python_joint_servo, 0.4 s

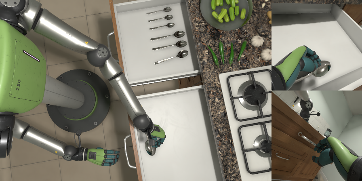R joints -30 -9 24 106 -60 26 61, 394 -312 16, 77 -4 -64, 63 -4 77, 19, tips 15 30 124, 21 64 125, 4 64 125, -12 65 122, -28 67 109. L joints 59 -16 -88 38 47 -38 95, 591 -265 25, -14 -64 -76, -93 -17 32, 0, tips 17 -42 124, 23 -54 125, 7 -51 124, -10 -43 56, -22 -42 51. Camera 492 -144 1196, -1 13 -99, 100 4 0
right.servo_j([-0.517, -0.163, 0.412, 1.852, -1.045, 0.446, 1.061])
right.gripper.move(0.019)
right.move_thumb(0.015, 0.030, 0.124)
right.move_index(0.021, 0.064, 0.125)
right.move_middle(0.004, 0.064, 0.125)
right.move_ring(-0.012, 0.065, 0.122)
right.move_little(-0.028, 0.067, 0.109)
left.servo_j([1.023, -0.282, -1.537, 0.659, 0.821, -0.659, 1.661])
left.gripper.move(0.000)
left.move_thumb(0.017, -0.042, 0.124)
left.move_index(0.023, -0.054, 0.125)
left.move_middle(0.007, -0.051, 0.124)
left.move_ring(-0.010, -0.043, 0.056)
left.move_little(-0.022, -0.042, 0.051)

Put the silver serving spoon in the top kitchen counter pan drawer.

right.gripper.move(0.020)
right.move_thumb(0.015, 0.029, 0.124)
left.servo_j([1.016, -0.290, -1.536, 0.640, 0.821, -0.647, 1.655])
left.move_thumb(0.017, -0.040, 0.124)
left.move_index(0.023, -0.056, 0.125)
left.move_middle(0.007, -0.053, 0.124)
left.move_ring(-0.011, -0.043, 0.056)
left.move_little(-0.021, -0.041, 0.051)
